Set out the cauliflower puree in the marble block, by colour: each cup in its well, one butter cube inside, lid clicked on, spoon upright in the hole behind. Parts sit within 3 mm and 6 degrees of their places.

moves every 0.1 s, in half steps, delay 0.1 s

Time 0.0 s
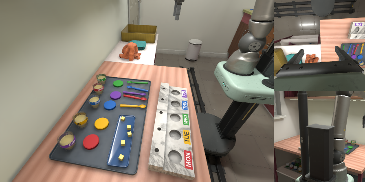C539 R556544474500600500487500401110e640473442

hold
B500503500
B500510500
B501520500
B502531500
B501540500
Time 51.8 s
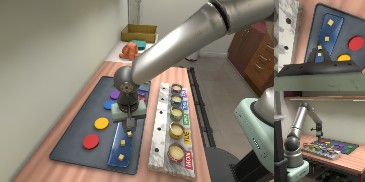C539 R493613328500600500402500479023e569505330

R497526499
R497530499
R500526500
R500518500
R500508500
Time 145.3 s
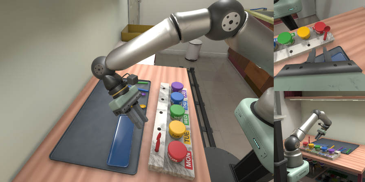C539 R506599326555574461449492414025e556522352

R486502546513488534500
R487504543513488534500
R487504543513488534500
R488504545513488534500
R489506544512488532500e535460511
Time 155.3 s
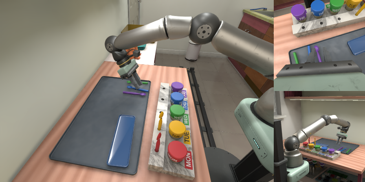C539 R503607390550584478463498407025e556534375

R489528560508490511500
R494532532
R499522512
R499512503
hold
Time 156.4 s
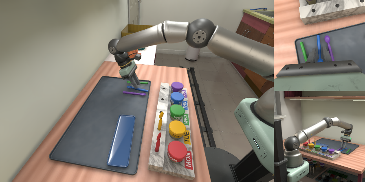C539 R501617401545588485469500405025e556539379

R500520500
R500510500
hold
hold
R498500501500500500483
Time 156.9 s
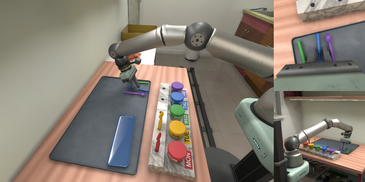C539 R501621401545588486469500405025e555541379

hold
R500500500
hold
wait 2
R501482497499498503500
R501464497497496508500
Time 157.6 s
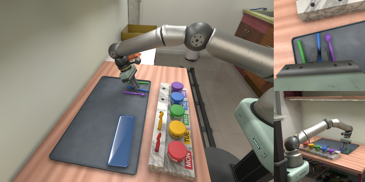C539 R501621401545588486469500405011e555541379

R503456494494490514500
R505462488491484521500
R507466483489482526500
R508468480488480529500
R510472481486480530500
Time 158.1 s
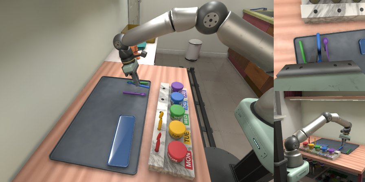C539 R502610398530594484483488402011e566519379

R512474480486480530500
R513474482488480529500
R514476479488480529500
R514478479488480529500
R517478480488480529500
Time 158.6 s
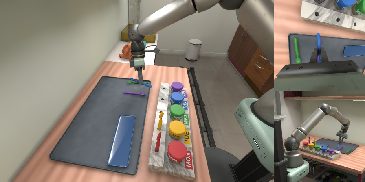C539 R506604393508597477505476403011e577506382

R518478479488480529500
R519480481488480529500e557470527
R519482481488480529500e555476527
R519484481486480530500
R520484478486480530500
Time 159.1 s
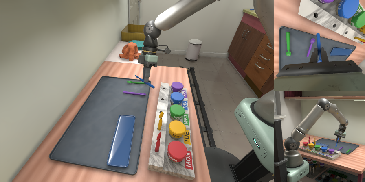C539 R511598387485592464534471411011e595495388

R522484482488480529500
R522484482488478529500
R522488482488478529500
R522490482488480529500
R524488481485480528500
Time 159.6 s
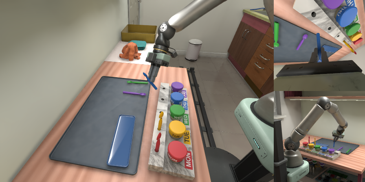C539 R516594382470582451556474422011e606494395

R525490482485480528500
R526492484488478529500
R523492483488478529500
R523492483488480529500
R526494484488480529500
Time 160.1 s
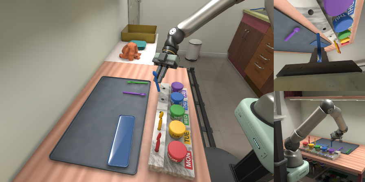C539 R523592377461566435577484438011e618499407

R527496483488480529500
R524502481488482524500
R522506482491486518500
R517518484495492512500
R509524491
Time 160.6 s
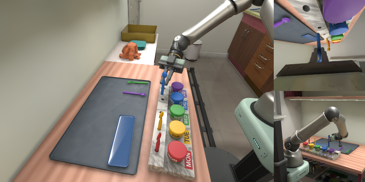C539 R530591372459549423588498453011e628510419

R503516496
R502506499
hold
hold
R500506500
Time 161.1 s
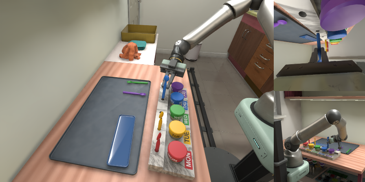C539 R531595371459547422589500454011e628513422

R500514500
R500522500
R500526500
R500526500
R500526500
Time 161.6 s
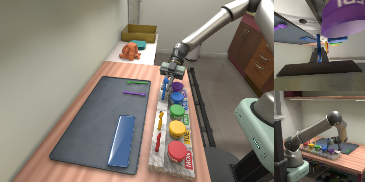C539 R531599371459547422589500454011e627517424

R500522500
R500518500
R500512500
hold
R500502500
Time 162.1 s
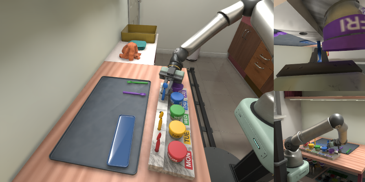C539 R531604371459547422589500454011e625521426

hold
hold
R500502500500498500514
hold
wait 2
R505494509
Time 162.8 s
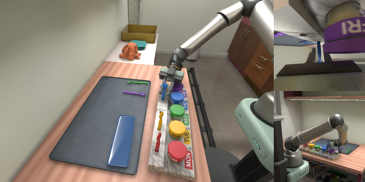C539 R531605371460547421589500454025e625521426

R510486524
R511480537502504499500
R501478545503510496500
R487482541503518492500
R477492533505526488500
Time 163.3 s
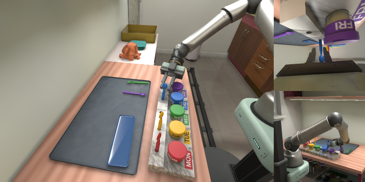C539 R532601378458548423587499451025e629517424

R469498523507532487500
R465500519507534487500
R464500517508534485500
R464502512508534485500
R463504511509534486500
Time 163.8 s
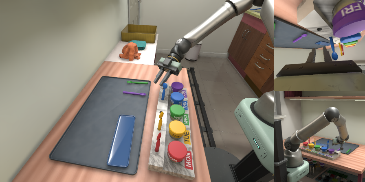C539 R524600385444558441569493428025e627509418

R463506511507534487500
R462506509506534486500
R462506509508534485500
R462506509509534486500
R463508508509534486500
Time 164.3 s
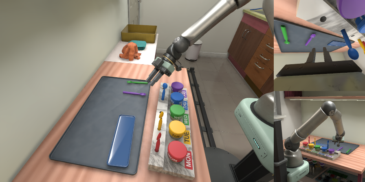C539 R513601388438570465541491409025e618500408

R463510508508534485500
R464510505508534485500
R467512506509534486500
R466514509507534487500
R467518506507532487500
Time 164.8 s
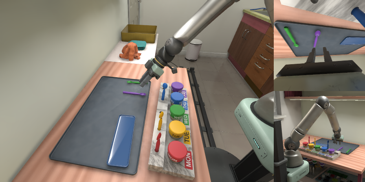C539 R503605390442581493505495400025e597492383

R469526505507530487500
R475530504506524490500
R486536503503514494500
R495530503
R500518500
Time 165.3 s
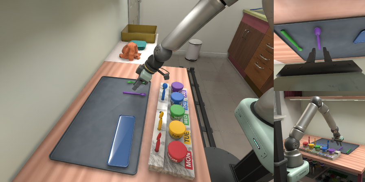C539 R496611392449585508484499401025e584494368

R502504499502500499500
hold
hold
R501514502
R502528499
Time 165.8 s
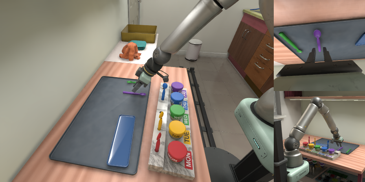C539 R496613392449586509483500401025e582495367

R502532499
R500526500
R500518500
R501510502
hold
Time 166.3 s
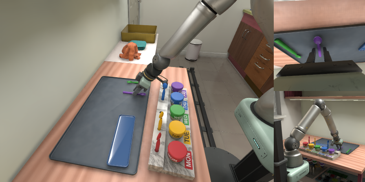C539 R496620392449586509483500401025e580499373

hold
hold
R500500500500500500483
hold
hold
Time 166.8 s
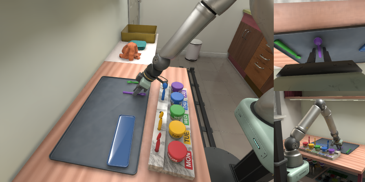C539 R496621392449586509483500401011e580499373

hold
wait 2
R502482499
R506464499499500498500
R520456499501498488500
R532454501501494477500
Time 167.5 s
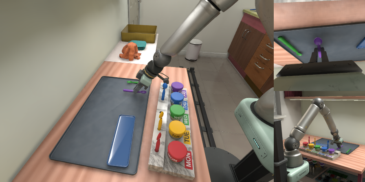C539 R498616392451587508484500401011e582496370

R533456498499494469500
R533462503499494464500
R530470502503494462500
R530472502503494462500
R529474503501494463500
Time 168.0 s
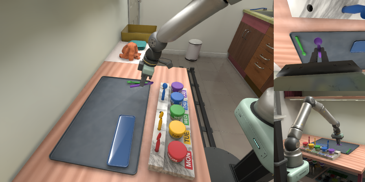C539 R507605392479597507491505401011e580493349

R529474503501492463500
R528476501501492463500
R528476501501494463500
R528478501501494463500
R527480499501492463500
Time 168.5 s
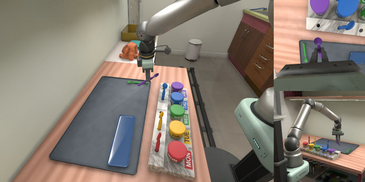C539 R515597392516598508500508400011e574498345

R527482499501492463500
R525482500501494463500
R525482500501494463500
R525484500501492463500
R525486500502492465500
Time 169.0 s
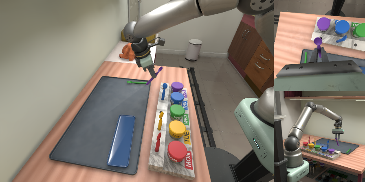C539 R523592392548587511510507401011e567506344

R525486500502494465500
R525488500501494463500
R524492499499492464500
R524494499499492464500
R526496498502494465500
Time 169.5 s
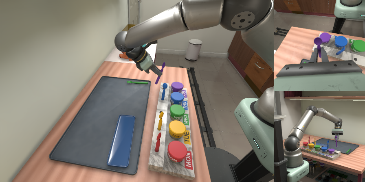C539 R530589392574566516519503402011e560515344

R529506499500496470500
R529514499500496478500
R521522500501498488500
R509528500502498495500
R503520501
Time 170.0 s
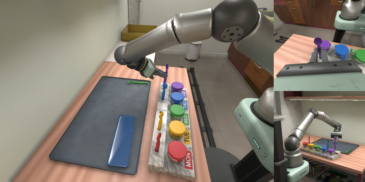C539 R535594392584552519522500402011e556521342

R500508500500500500500
hold
hold
hold
R501506502
R501514502
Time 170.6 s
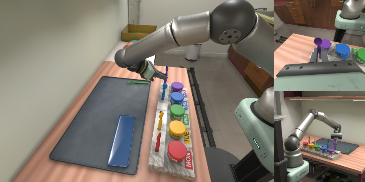C539 R535595392584552519522500402011e556521343

R502520499
R502524499
R500526500
R500526500
R500522500e493514495
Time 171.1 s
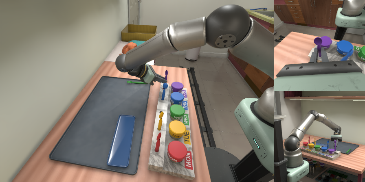C539 R536601392584552519522500402011e555524343

R500516500
R500510500
R500506500
hold
hold
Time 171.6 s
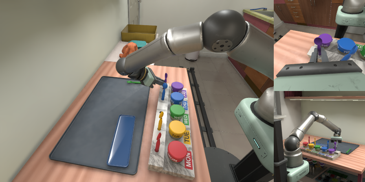C539 R536604392584552519522500402011e553527342

hold
hold
R500500500500500500514
hold
hold
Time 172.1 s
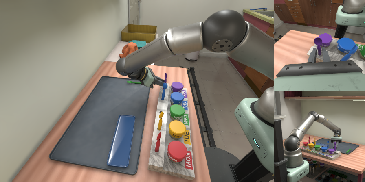C539 R536604392584552519522500402025e553527342

hold
R493496499
R478486496
R461480498500502504500
R444478505498504510500
